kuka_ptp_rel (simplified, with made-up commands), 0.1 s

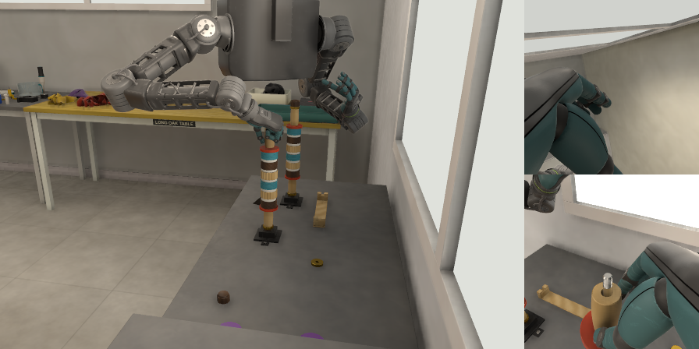R joints 25 60 -43 127 98 -65 -13, 303 -114 333, -47 20 -86, 36 93 2, 15, tips 15 26 125, 15 67 125, 6 44 66, -10 42 59. L joints -53 5 5 134 148 -71 -21, 204 150 492, -18 -76 63, -96 -2 -29, 96, tips 15 12 123, 21 -106 124, 4 -106 125, -13 -107 122. Torso joints 496. Base. Camera 1513 -599 695, -88 33 -34, 35 94 1

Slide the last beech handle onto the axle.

R: GRIP(13.4)
R: SET_thumb({thumb_x -0.5, thumb_y -8.0, thumb_z 1.5})
R: SET_index({index_x -0.6, index_y 8.0, index_z 1.5})
R: SET_middle({middle_x 0.0, middle_y -0.1, middle_z 1.4})
